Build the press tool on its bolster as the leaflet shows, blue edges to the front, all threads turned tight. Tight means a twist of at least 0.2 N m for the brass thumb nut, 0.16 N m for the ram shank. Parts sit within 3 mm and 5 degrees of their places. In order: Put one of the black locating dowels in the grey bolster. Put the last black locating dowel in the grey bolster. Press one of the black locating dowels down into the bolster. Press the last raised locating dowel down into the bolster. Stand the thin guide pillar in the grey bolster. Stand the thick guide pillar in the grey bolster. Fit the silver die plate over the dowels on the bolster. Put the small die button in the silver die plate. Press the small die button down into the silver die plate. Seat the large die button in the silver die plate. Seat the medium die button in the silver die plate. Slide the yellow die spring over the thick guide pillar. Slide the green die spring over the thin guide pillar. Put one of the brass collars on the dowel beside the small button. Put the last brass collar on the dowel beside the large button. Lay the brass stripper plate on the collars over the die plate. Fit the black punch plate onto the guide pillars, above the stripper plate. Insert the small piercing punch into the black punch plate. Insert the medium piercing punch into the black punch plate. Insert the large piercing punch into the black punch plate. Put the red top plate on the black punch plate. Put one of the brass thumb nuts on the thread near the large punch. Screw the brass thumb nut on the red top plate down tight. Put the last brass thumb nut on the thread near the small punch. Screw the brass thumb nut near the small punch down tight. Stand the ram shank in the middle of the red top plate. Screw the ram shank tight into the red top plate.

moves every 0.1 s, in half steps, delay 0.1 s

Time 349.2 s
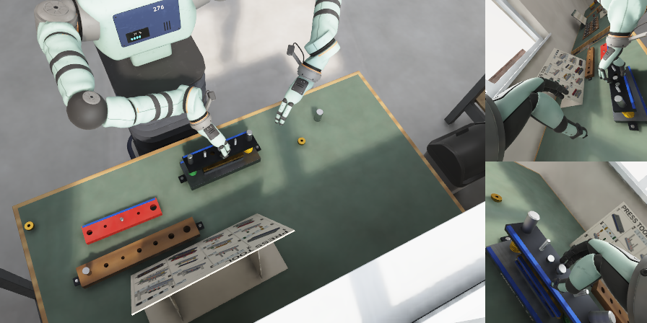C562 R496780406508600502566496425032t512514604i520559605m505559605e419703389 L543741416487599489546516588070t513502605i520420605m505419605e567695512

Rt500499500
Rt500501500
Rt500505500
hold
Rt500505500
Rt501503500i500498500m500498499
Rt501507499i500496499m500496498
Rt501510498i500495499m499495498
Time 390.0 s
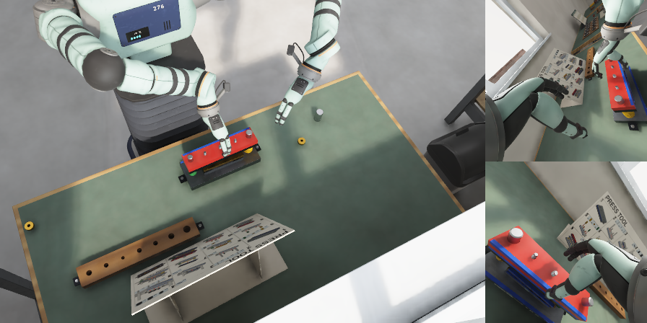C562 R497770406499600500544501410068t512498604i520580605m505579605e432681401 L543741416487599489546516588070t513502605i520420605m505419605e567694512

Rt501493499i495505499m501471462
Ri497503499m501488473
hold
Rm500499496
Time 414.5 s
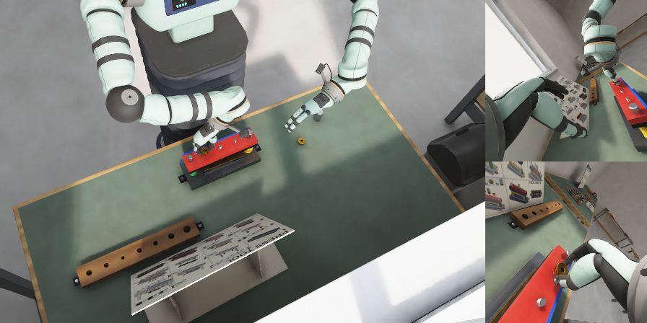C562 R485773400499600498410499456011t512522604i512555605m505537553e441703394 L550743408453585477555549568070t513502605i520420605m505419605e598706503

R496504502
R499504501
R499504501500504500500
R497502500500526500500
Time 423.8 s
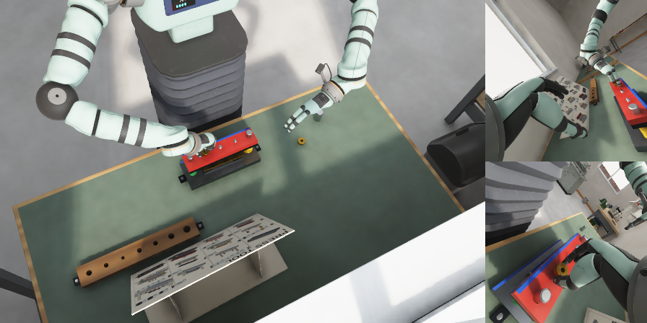C562 R485774400498600499582502558012t511522604i514555605m505538553e402699393 L549743408453585477555549568070t513502605i520420605m505419605e598706503

R498498506500584497500e454554531
R497498503500586497500t502515496i503483495e455590545
R497498500497594500500
R497498500497604500500
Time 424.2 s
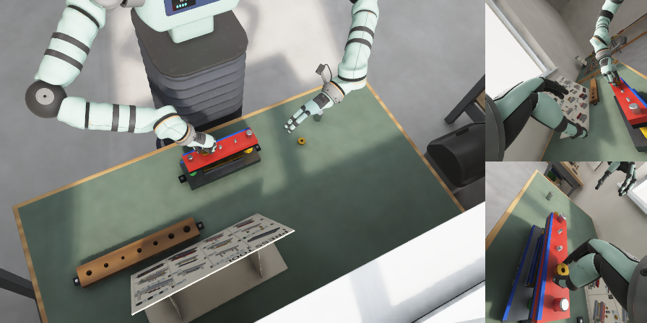C562 R485774400499600501599501487012t513522604i513555605m505538552e393707399 L549743408453585477555549568070t513502605i520420605m505419605e598706503

R499498501496610499500
R499498499494610500500
R497498500496610502500
R497498500496604502500
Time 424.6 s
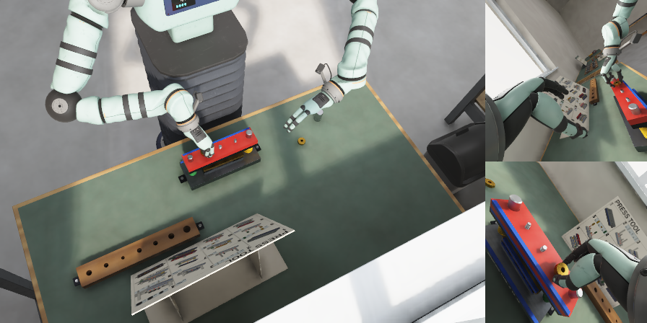C562 R485774400500600501558501419012t513522604i513555605m505538552e397728408 L549743408453585477555549568070t513502605i520420605m505419605e598706503

R499496501496566502500
R497496503496524502500
hold
hold
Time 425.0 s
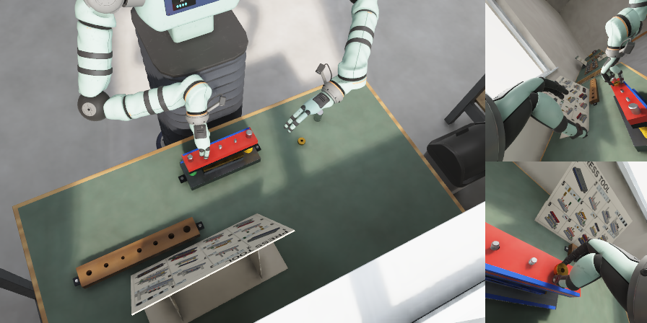C562 R485774400500600500511500401012t513521604i513554605m505538552e408743419 L550743408453585477555549568070t513502605i520420605m505419605e598706503

hold
hold
hold
hold
R497498500500498500500t501512497i501488496
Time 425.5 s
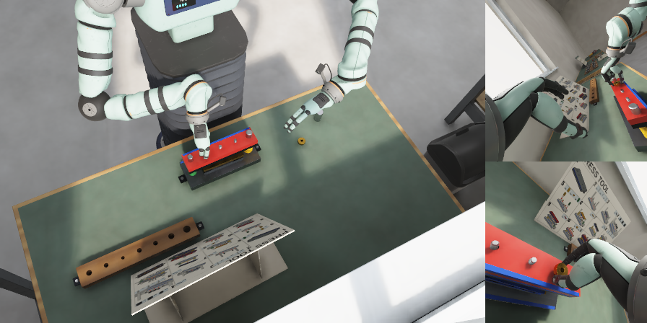C562 R485774400499600500511500401012t514521604i513554605m505538552e408743419 L549743408453585477555549568070t513502605i520420605m505419605e598706503

R499498501500494500500t500504499i500496499
R499498501500484500500t500499500i500501500
R497498500500474500500
R497496500500454500500t500498500i501501500
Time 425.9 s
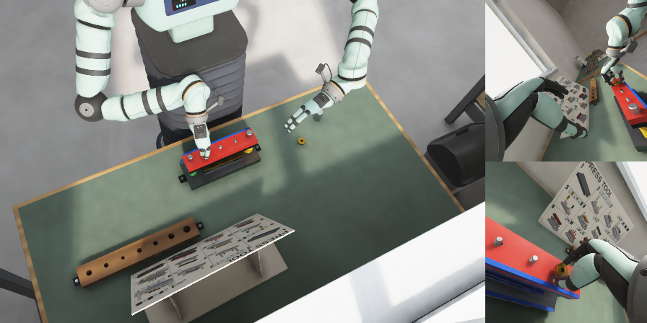C562 R485774400499600500520500402014t514520604i513556606m505538552e407741417 L549743408453585477555549568070t513502605i520420605m505419605e598706503

R499498501501434499500t500498500i501502500e449428449
R499498501501416499500t499496500i500505500m500500502
R499496501503402500500m500499505
R497496503503394500500t499499500m500498506
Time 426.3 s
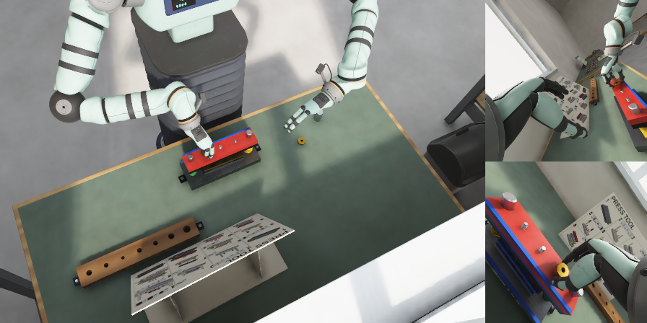C562 R485775400499600499568500427019t513517605i513560606m505537554e397727408 L549743408453585477555549568070t513502605i520420605m505419605e598706503

R499496504503394500500m500499506
R500496503501402499500m500500505
R501496501501410499500t500501500e531404453
R499496499503414500500
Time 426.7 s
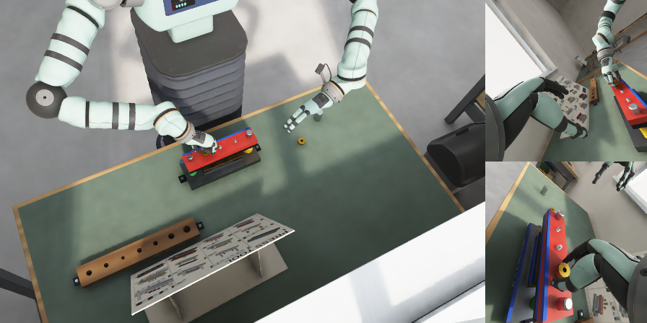C562 R485775401499600499600501496020t513516604i513562606m505536561e393708399 L549743408453585477555549568070t513502605i520420605m505419605e598706503

R498494496501418501500e541466478
R500494500500416500500
R500496506503406500500m500500501
R499496504503398500500
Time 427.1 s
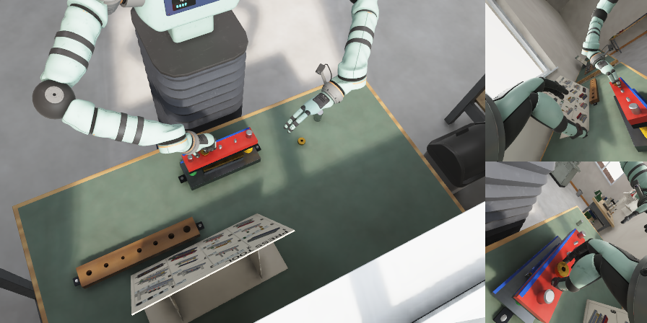C562 R485774400499600499587502550019t513517604i513562606m505536562e401699393 L549743408453585477555549568070t513502605i520420605m505419605e598706503

R499494504501394499500
R499496504500394500500
R499498504500394503500e593500494
R499498501500394503500
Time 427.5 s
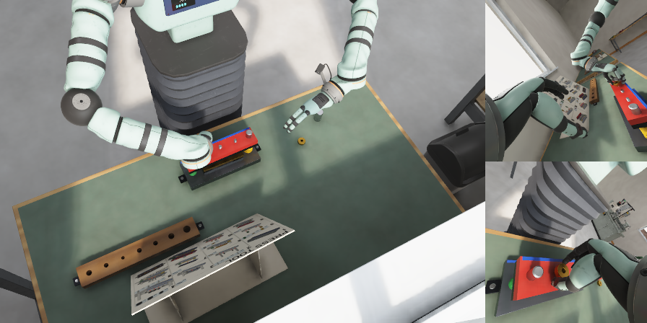C562 R485774401501600500526500597019t513517604i513562606m505536563e416703392 L549743408453585477555549568070t513502605i520420605m505419605e598706503

R497496500499394501500
R496496502499394501500
R496498502499396501500
R496498499497396500500
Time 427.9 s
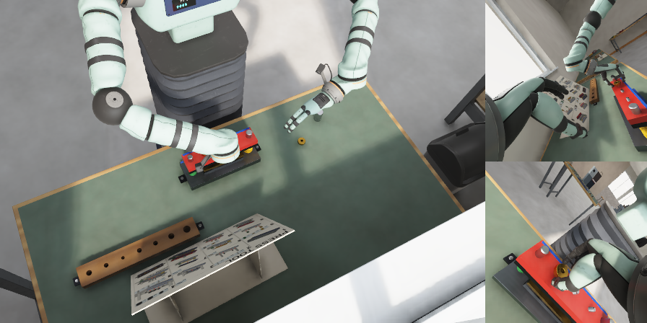C562 R485774401500600501440499580019t513517604i513562606m505536563e434703392 L550743408453585477555549568070t513502605i520420605m505419605e598706503

R497498497496394502500
R499498499497404503500
R497496500499444501500
hold
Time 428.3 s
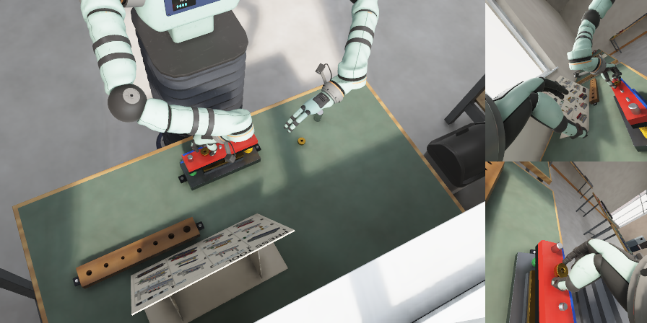C562 R485774401499600501402499520019t513517604i513562606m505536563e442702394 L550743408453585477555549568070t513502605i520420605m505419605e598706503

R496498499499498499500
hold
hold
Rt500503500i500495500
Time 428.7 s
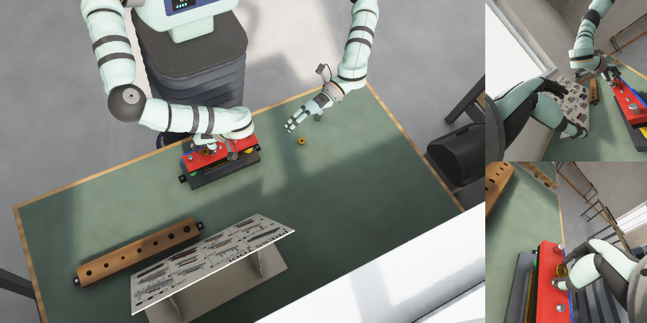C562 R484774400500600500401500517019t513517604i513562606m505536563e442702394 L549743408453585477555549568070t513502605i520420605m505419605e598706503

Rt500505500i500494500
Rt500505500i500494500
Rt500499500i500493500
Ri500493500
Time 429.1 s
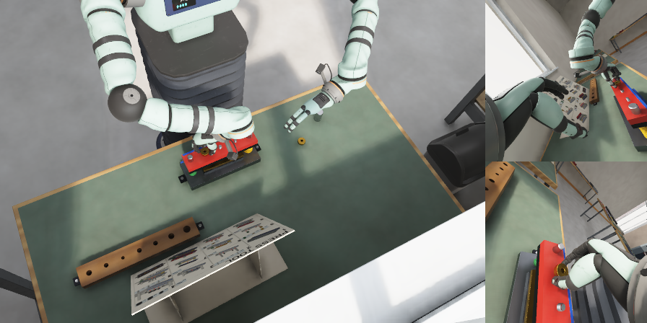C562 R485774400500600500401500517014t513519605i513556606m505536563e442702394 L550743408453585477555549568070t513502605i520420605m505419605e598706503

Rt500506499i500494498m500500499
Rt501514497i502490496m500500498
Rt501520495i502485494m500500497
R500498503500506500500i502485495
